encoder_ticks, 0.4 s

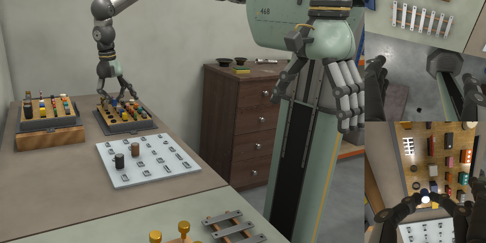R joints 100 62 -122 94 -71 7 -50, 477 -431 95, -9 1 -100, -98 15 9, 10, tips 0 -15 144, 23 79 145, 0 13 146, -23 78 145. L joints 141 59 -134 131 -76 19 -115, 399 312 272, 0 1 -100, 0 -100 -1, 126, tips 0 76 145, 23 -74 147, 0 -74 147, -23 -74 147. Torso joints 792. Base. Camera 860 598 433, -52 -77 -37, -84 55 3
3188,2750,663,3115,1239,2123,1476,10,0,-15,144,23,79,145,0,13,146,-23,78,145,3652,2723,520,3544,1182,2260,737,126,0,76,145,23,-74,147,0,-74,147,-23,-74,147,792,0,0,2048

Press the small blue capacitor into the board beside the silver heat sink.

3154,2743,651,3014,1269,2140,1391,0,0,12,129,23,79,145,0,-29,117,-23,79,145,3654,2723,521,3544,1181,2262,736,126,0,76,145,23,-74,147,0,-74,147,-23,-74,147,791,0,0,2048
